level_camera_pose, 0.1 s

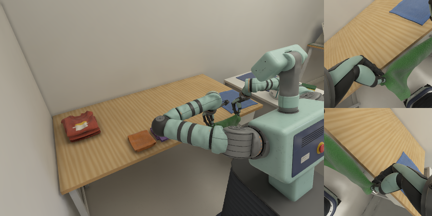R 429 672 937, 13 94 -31, -46 33 83, 0, tips 13 32 105, 18 44 106, 5 43 105. L 247 669 835, 31 93 -19, 46 -32 -83, 0, tips 14 -30 105, 18 -44 106, 4 -43 104. Base. Camera 1523, -2 55 84, 100 4 0
R607668484513594469454533583000t500500500i500500500m500500500 L562667459531593481546468417000t500500500i500500500m500500500 B500500500

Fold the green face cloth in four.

Rt505535480i497477487m499489493 Lt503465480i496524486m501508494
